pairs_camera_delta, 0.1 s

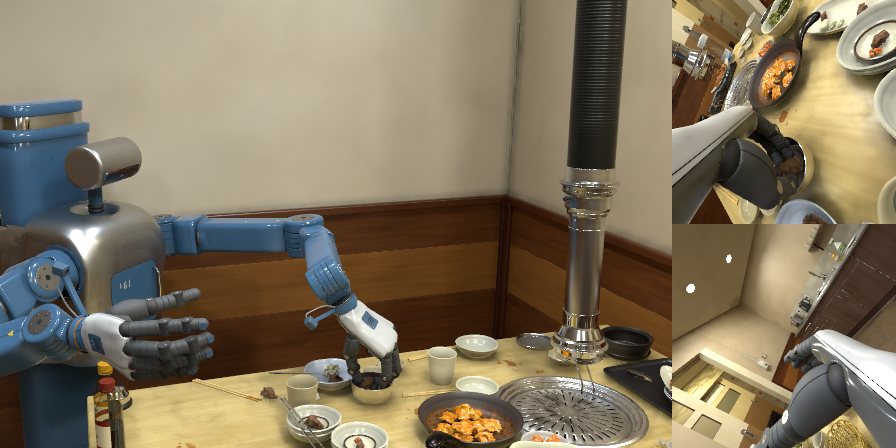R -236 146 1239, 95 -23 20, 26 25 -93, 136, tips 21 -16 175, 30 148 177, 6 149 178, -18 150 173, -40 147 146. L 76 373 1784, -5 85 53, -93 -23 27, 25, tips 22 -45 176, 34 -92 178, 9 -90 177, -14 -61 80, -31 -60 72. Camera 1568, 1 -97 -25

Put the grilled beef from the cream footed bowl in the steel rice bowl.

R: position x=+0 y=+0 z=+0 thumb thumb_x=+0 thumb_y=+0 thumb_z=+0 | L: position x=+0 y=+1 z=+0 rotation rx=+0.1 ry=-0.1 rz=+0.2 grip=+11 thumb thumb_x=+0 thumb_y=+6 thumb_z=+0 index index_x=+0 index_y=-2 index_z=-1 middle middle_x=+0 middle_y=-7 middle_z=+1 ring ring_x=+0 ring_y=+0 ring_z=+0 little little_x=+1 little_y=+0 little_z=+0
